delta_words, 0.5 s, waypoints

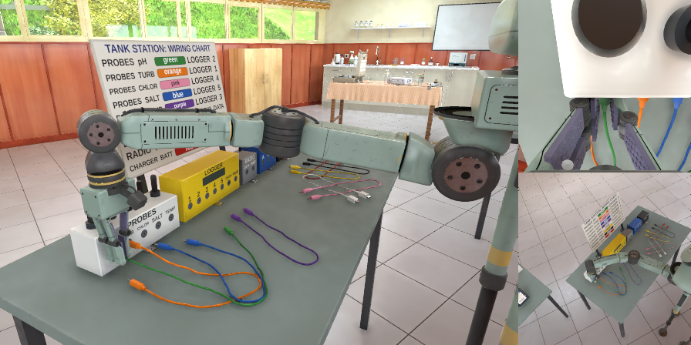R -279 383 602, 1 100 0, 47 0 88, 12. Base. Camera 436, 0 34 94, 100 0 0

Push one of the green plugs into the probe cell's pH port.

R left 10 down 2 away 6 tipleft 1 close 12 B500500500
